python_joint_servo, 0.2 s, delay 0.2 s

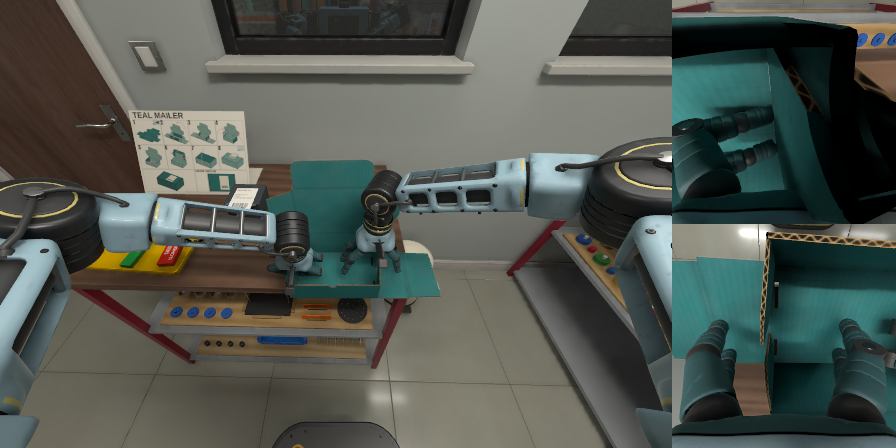R joints 105 23 -120 93 -77 65 150, 479 -86 794, 1 1 -100, -4 100 1, 112, tips 19 -66 131, 19 66 131, -19 66 131, -19 -66 131. L joints 94 28 -116 102 -111 68 170, 493 105 751, 30 11 -95, 2 99 12, 18, tips 19 19 107, 19 -16 105, -19 -14 103, -19 17 105. Torso joints 591. Base. Head 0 46. Camera 131 -2 1293, 70 0 -72, 0 -100 0
right.servo_j([1.832, 0.410, -2.098, 1.624, -1.336, 1.140, 2.626])
right.gripper.move(0.112)
right.move_thumb(0.019, -0.066, 0.131)
right.move_index(0.019, 0.066, 0.131)
right.move_middle(-0.019, 0.066, 0.131)
right.move_ring(-0.019, -0.066, 0.131)
left.servo_j([1.645, 0.484, -2.028, 1.786, -1.941, 1.186, 2.964])
left.gripper.move(0.018)
left.move_thumb(0.019, 0.019, 0.107)
left.move_index(0.019, -0.016, 0.105)
left.move_middle(-0.019, -0.014, 0.103)
left.move_ring(-0.019, 0.017, 0.105)
torso.move(0.591)
base.move(0.000, 0.000, 0.000)
head.move(0.002, 0.801)

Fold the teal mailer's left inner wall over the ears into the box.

right.servo_j([1.833, 0.410, -2.097, 1.622, -1.334, 1.142, 2.624])
left.servo_j([1.618, 0.555, -2.000, 1.824, -1.970, 1.104, 2.969])
left.gripper.move(0.020)
left.move_thumb(0.019, 0.019, 0.106)
left.move_index(0.019, -0.017, 0.108)
